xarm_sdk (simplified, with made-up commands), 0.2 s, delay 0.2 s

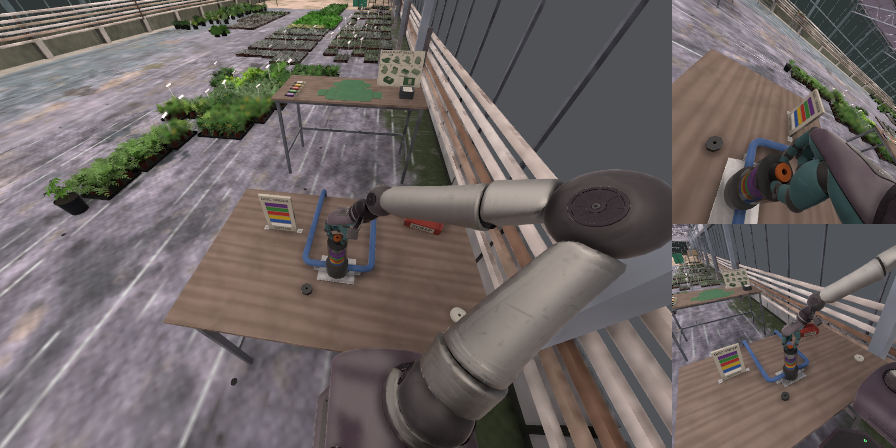R 464 191 202, 0 0 -100, 42 91 0, 13, tips 15 28 124, 17 67 125, 6 44 63, -10 41 57, -22 41 51. Base. Camera 21 160 778, 66 5 -75, 8 -100 0
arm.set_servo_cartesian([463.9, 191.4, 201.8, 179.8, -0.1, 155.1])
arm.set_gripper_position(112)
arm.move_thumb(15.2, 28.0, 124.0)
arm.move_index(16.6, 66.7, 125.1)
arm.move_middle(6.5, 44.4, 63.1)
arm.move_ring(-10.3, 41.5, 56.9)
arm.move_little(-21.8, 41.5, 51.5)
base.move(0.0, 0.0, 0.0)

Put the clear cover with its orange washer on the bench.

arm.set_servo_cartesian([464.1, 192.2, 289.7, 179.8, -0.1, 155.6])
arm.set_gripper_position(0)
arm.move_thumb(17.8, 47.9, 118.0)
arm.move_index(18.4, 48.0, 119.0)
arm.move_middle(6.5, 44.5, 62.9)
arm.move_ring(-10.6, 41.7, 56.7)
arm.move_little(-21.1, 40.7, 51.9)
base.move(-0.1, 0.1, 0.0)
